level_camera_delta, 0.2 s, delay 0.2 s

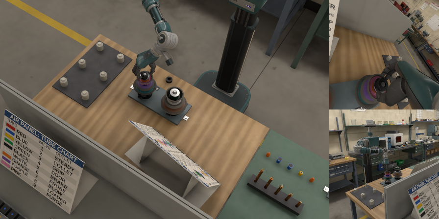R -39 1480 1100, -1 100 0, -96 -1 -28, 41, tips 15 19 125, 24 75 125, 6 75 125, -10 40 64, -22 40 57. Base. Camera 2506, 3 85 52, 100 -4 0

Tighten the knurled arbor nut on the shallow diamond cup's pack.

R499500502501456500499t500500500i500500500m500500500r500500501l501500502 B500500500
